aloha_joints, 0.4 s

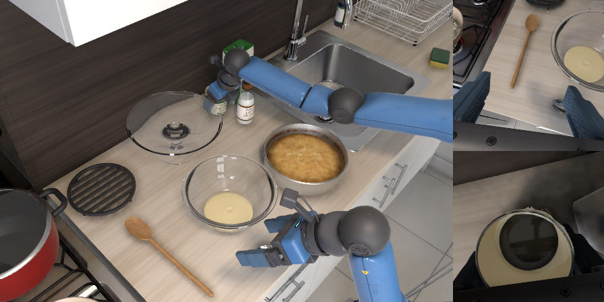R joints 28 69 32 -7 -81 -162, 727 -597 32, 25 -28 -93, -73 -69 1, 78. L joints -16 45 113 9 -111 162, 647 22 204, 65 -34 -68, -58 -80 -17, 94. Torso joints 551. Camera 740 458 896, -4 -70 -71, -100 2 3
[-0.274, 0.789, 1.966, 0.159, -1.935, 2.832, 1.00, 0.495, 1.209, 0.566, -0.127, -1.409, -2.825, 0.83, 0.551]

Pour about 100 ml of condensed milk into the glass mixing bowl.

[-0.274, 0.789, 1.966, 0.159, -1.935, 2.832, 1.00, 0.498, 1.251, 0.465, -0.127, -1.351, -2.821, 0.99, 0.551]
